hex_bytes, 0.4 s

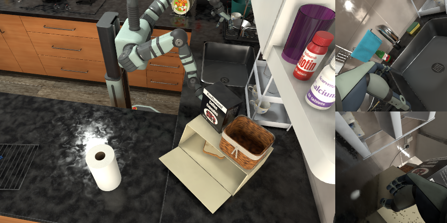R 268 944 831, 25 80 -55, 52 -59 -62, 24, tips 13 21 104, 18 58 105, 3 58 105, -10 57 102. L 413 813 1519, 0 100 0, -99 0 15, 81, tips 13 10 103, 18 -89 104, 3 -89 105, -11 -90 102. Camera 995, 2 75 66, 100 -2 0

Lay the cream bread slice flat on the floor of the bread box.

5DE7C18287F381B7D0B2E800800800800800800800800800800800800802800800800800800000800800800800800800800800800800800800
